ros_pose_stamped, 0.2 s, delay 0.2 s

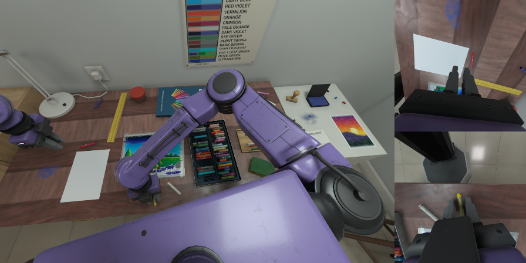R 212 126 19, -26 0 -97, 2 100 0, 27. L 474 404 143, 0 0 -100, 99 -15 0, 14. Base. Head -17 61. Camera 113 -19 636, 46 -14 -87, -29 -96 0
right_pose: {position: {x: 0.2124, y: 0.1259, z: 0.0192}, orientation: {x: -0.008, y: -0.992, z: 0.000, w: 0.130}}
right_gripper: {position: 0.0271}
left_pose: {position: {x: 0.4743, y: 0.4040, z: 0.1429}, orientation: {x: 0.757, y: 0.653, z: 0.001, w: 0.002}}
left_gripper: {position: 0.0142}
base: {forward: 0.0000, left: 0.0000, turn_left: 0.000}
head: {pan: -0.294, tilt: 1.063}

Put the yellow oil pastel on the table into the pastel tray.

right_pose: {position: {x: 0.2121, y: 0.1259, z: 0.0160}, orientation: {x: -0.008, y: -0.992, z: 0.000, w: 0.130}}
right_gripper: {position: 0.0063}
left_pose: {position: {x: 0.4742, y: 0.4039, z: 0.1430}, orientation: {x: 0.757, y: 0.653, z: 0.001, w: 0.002}}
base: {forward: 0.0002, left: 0.0000, turn_left: 0.000}
head: {pan: -0.293, tilt: 1.062}
